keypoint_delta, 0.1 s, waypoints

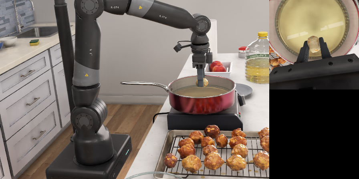R 212 503 1457, 0 100 0, 27 0 96, 31. Camera 670, -3 33 94, 100 9 0

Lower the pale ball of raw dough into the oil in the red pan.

R500510500501500504499501496
